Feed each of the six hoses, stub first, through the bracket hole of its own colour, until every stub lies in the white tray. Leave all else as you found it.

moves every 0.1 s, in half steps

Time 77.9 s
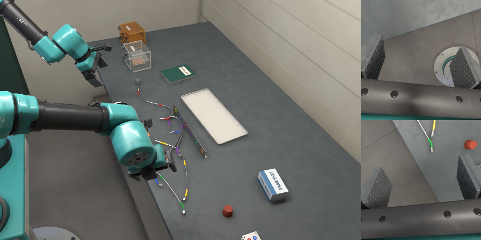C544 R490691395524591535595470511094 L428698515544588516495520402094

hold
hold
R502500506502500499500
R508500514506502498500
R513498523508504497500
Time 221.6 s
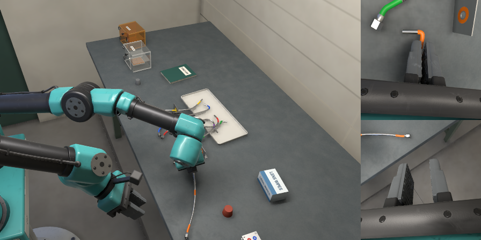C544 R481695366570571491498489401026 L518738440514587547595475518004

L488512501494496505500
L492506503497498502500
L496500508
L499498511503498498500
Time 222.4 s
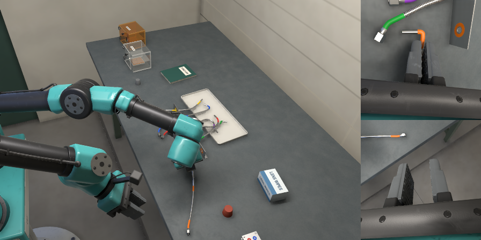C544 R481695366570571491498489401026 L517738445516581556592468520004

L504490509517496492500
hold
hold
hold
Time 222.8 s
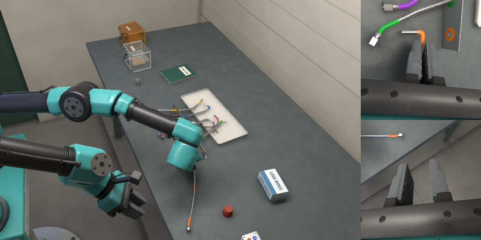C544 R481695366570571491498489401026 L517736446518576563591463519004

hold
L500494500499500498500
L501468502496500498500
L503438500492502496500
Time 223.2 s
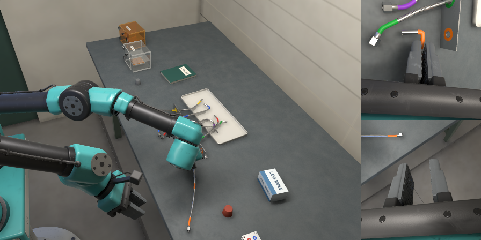C544 R481695366570571491498489401026 L517734446518577562591463520004

L503422500489504496500
L503422500489504496500
L503424500490504493500
L502424499491504494500
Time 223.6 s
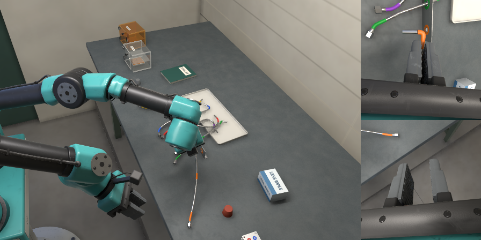C544 R481695366570571491498489401026 L518717446523580555590460520004

L502422499489504496500
L504424499489502496500
L503422500491502494500
L502424499491504494500
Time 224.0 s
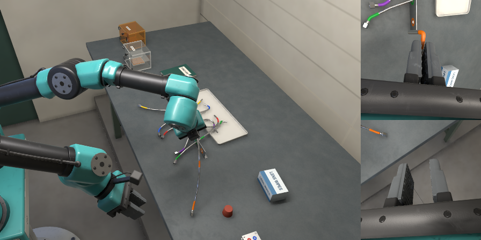C544 R481695366570571491498489401026 L519700446527583548589459521004

L502422499490504493500
L503428500491504494500
L502454499493504498500
L502488499496506501500
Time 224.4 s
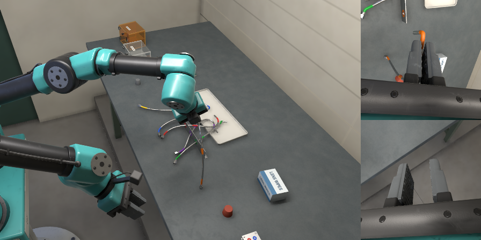C544 R481695366570571491498489401026 L519686446531585542588457522004

L500514500501508504500
L497534500503510508500
L495550496506518508500
L493554498507526510500
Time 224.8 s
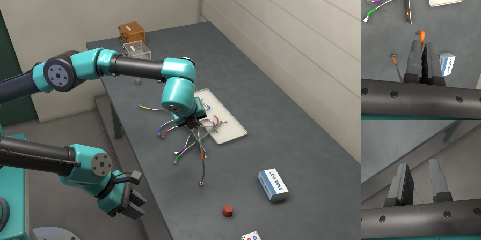C544 R481695366570571491498489401026 L518692445531586541591461513004

L492560496507532512500
L494562495507532512500
L492562496510526510500
L493564498509520508500
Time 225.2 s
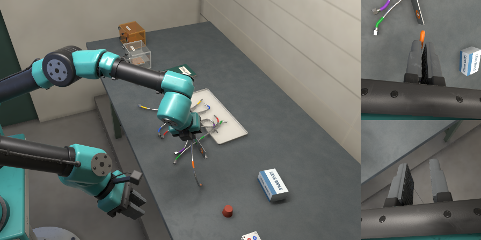C544 R481695366570571491498489401026 L517705444533586539594469489004

L496564498509512506500
L497566500510504503500
L499564498510498503500
L498564501508492501500
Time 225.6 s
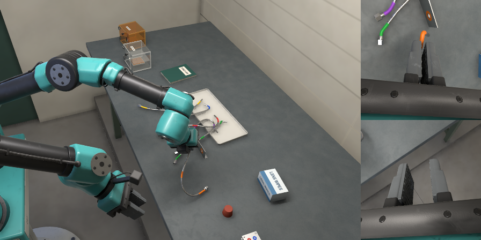C544 R481695366570571491498489401026 L516720444532584543595473483004

L500558503508486497500
L500556503509480496500
L501544504511472494500
L502536506511464491500
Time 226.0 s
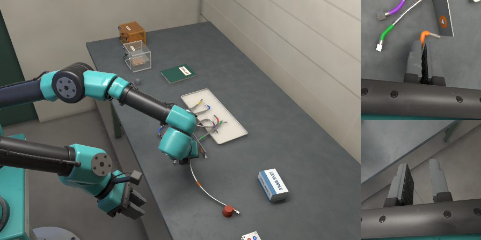C544 R481695366570571491498489401026 L516731445527580553596471496004

L503530508510462487500
L505526506510464487500
L502516503508476491500
hold
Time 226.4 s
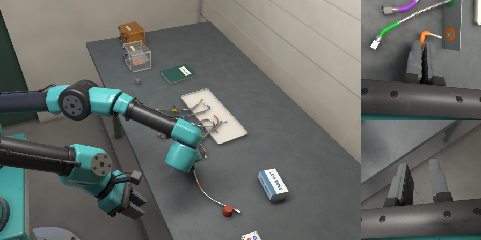C544 R481695366570571491498489401026 L517737446519574564591463516004

hold
hold
hold
L505500506496502498500
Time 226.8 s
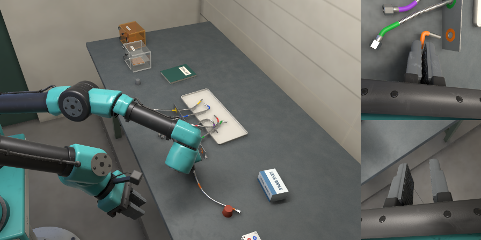C544 R481695366570571491498489401026 L517737446519574565591462516004

L510502510495502496500
L514504512494502495500
L514506509495502494500
L508502507498502497500
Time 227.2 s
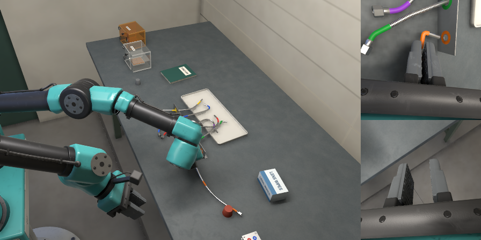C544 R481695366570571491498489401026 L519737449522576561590460517004

hold
hold
hold
hold
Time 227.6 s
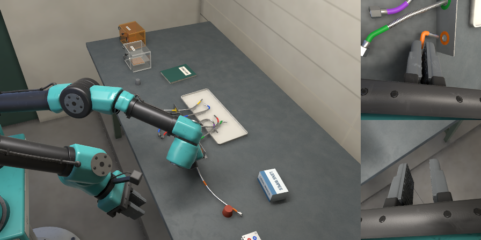C544 R481695366570571491498489401026 L520737449523576561590460516004

L502498499
L506494501
L511492501
hold
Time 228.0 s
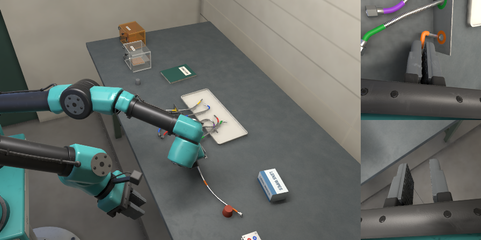C544 R481695366570571491498489401026 L521736449523576561590460516004

hold
hold
hold
hold
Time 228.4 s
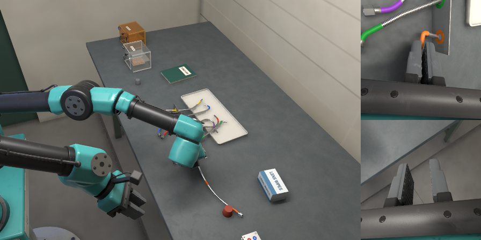C544 R481695366570571491498489401026 L521736449523576561590460516004

L507500502
L515500503502498499500
L518506501509490496500
L518510497518486494500
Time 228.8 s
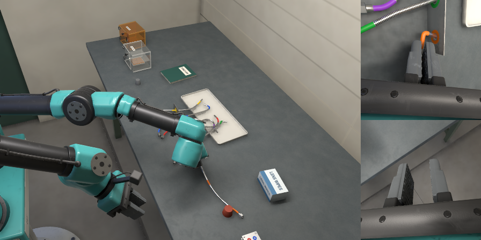C544 R481695366570571491498489401026 L524736449522574564589458518004

L516510495520500500500
L518506497516520508500
L514502502509538516500
L506500505505546519500
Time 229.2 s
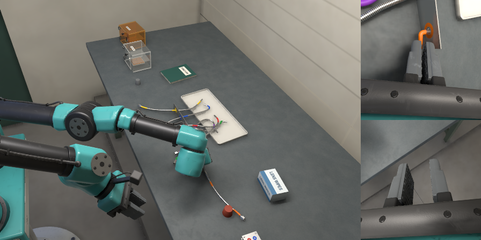C544 R481696366570571491498489401026 L527738449527567569592462502004

L499496508499544516500
L495500506500536510500
L496498505501522504500
hold
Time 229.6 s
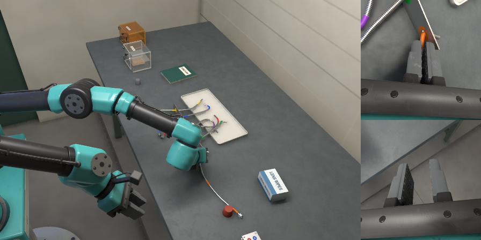C544 R481695366570571491498490401026 L527738450538569561592469477004

hold
L500500500
hold
L500500500500500500510
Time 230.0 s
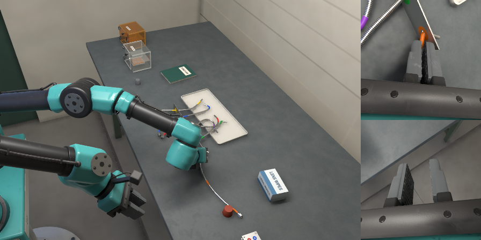C544 R481695366570571491498489401026 L527738450538570561592469477004

hold
hold
hold
hold
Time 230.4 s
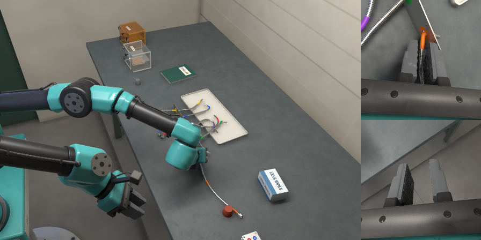C544 R481695366570571491498489401026 L526738450538570561593470478013

hold
R525512536500498510514 L501452502
R550522575501496517500 L496410505
R558528592500496520500 L475408524501504502500
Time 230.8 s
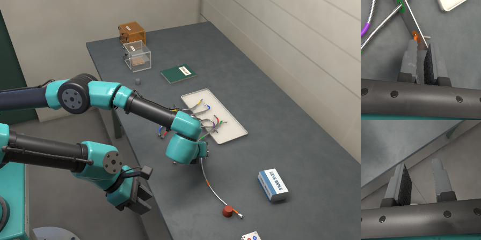C544 R486698374565576492500489401037 L526728451538569561592469477014

R555528591500496520500 L453434544502508506500
R555528591500496520500 L435456563503510508500
R555526589502496519500 L425474567505510506500
R556528590502494519500 L419482572506510508500
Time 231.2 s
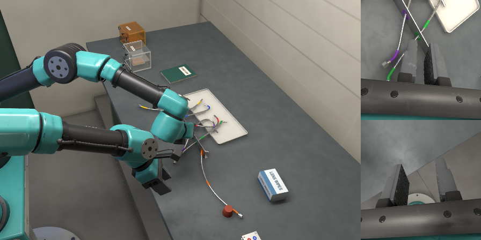C544 R499704394553585494504490401040 L513717463540569560592474470014

R554528587501494517500 L421484571504510509500
R555528589501496517500 L422482572504510509500
R555526589502496519500 L422482572506508508500
R556528590502494519500 L420484574506508508500
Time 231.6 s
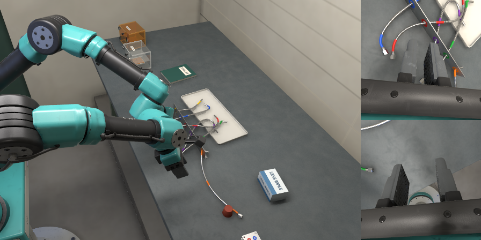C544 R510710413540592496509491401040 L496714478540569560590480462014

R555528591502494519500 L419482572504510509500
R555528591502496519500 L420482574504510509500
R555528591503496518500 L422482572506510508500
R555528589503494518500 L423484571505510506500
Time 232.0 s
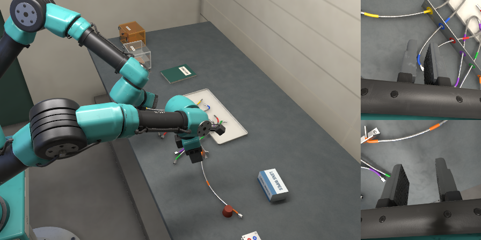C544 R522716433526596498514494401040 L478710494541569559588487454014

R554528587502494519500 L421482571503510508500
R550526582502496516500 L425484567504510509500
R547526578504496515500 L430484563506508508500
R537540562503496513500 L432486562505508506500
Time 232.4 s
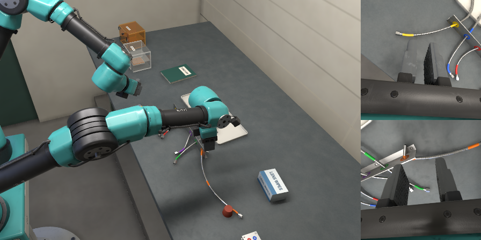C544 R533721451513599501518498402040 L462706508542569559585493447014

R528562547502498509500 L425484567505510506500
R517554525501500504500 L422482570506510508500
R507526510 L421482571506510508500
L419482572506510508500
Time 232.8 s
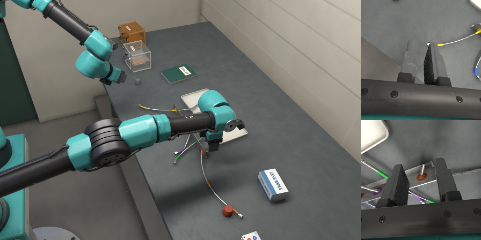C544 R537731458508600501519500402040 L445703523544569558580499440014

R500500500 L421482571506510508500
L422482570505510506500
L421482571505510506500
L419484572506510508500
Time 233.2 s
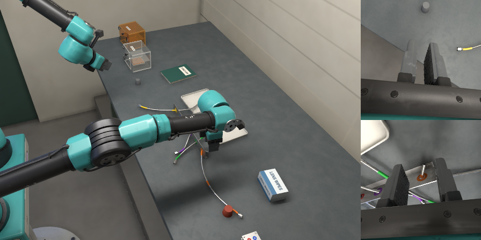C544 R537731458509600501519500402040 L428699538545569557575506434014

L421484571506508508500
L421482571506508508500
L419482572506510508500
L421482568505510506500
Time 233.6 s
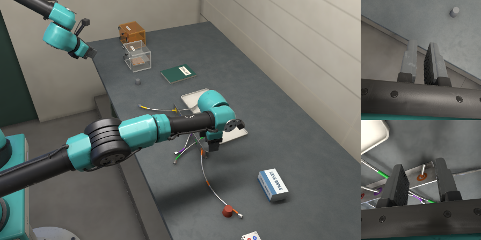C544 R537731458509600501519500402040 L410695553545569557569513429014

L418482570505510506500
L442486552506508505500
L473494523
hold
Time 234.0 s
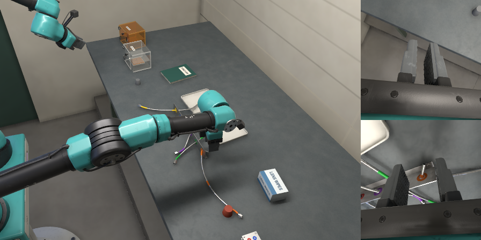C544 R537731458509600501519500402040 L398693564546568557565518426014

L502500499
R500500500
hold
R498502501500494503494
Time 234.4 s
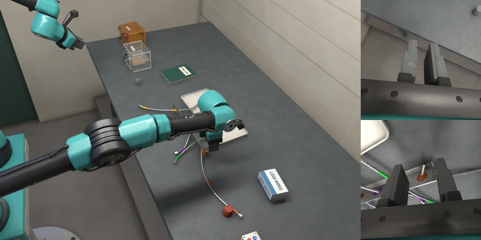C544 R537731458508600501520500402040 L398693564546568557565518426014

R489508509497476510500
R482516516495462514500
R484530515496468511500
R492542506499482506500
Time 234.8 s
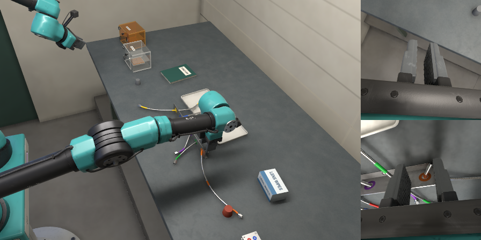C544 R534736460500600500540500408034 L398693564546568557565518426014

R496548501
R500542500
R500524500
hold
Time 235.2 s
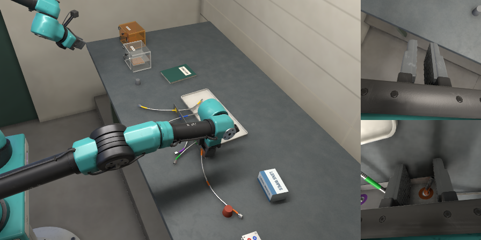C544 R533743461500600500542500409034 L398693564546568557565518426014

hold
hold
hold
R500500500500500500466
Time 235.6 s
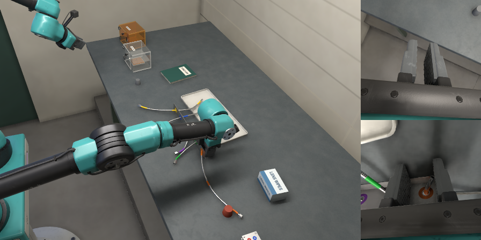C544 R533743460500600500542500409034 L398693564546568557565518426014

hold
hold
hold
hold
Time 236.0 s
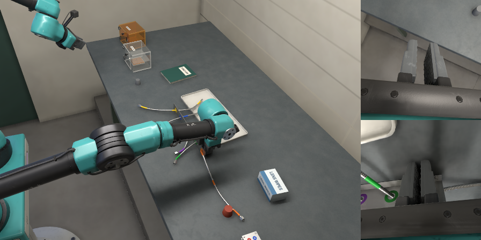C544 R534743460500600500542500409005 L398693564546568557565518426014

hold
hold
hold
hold
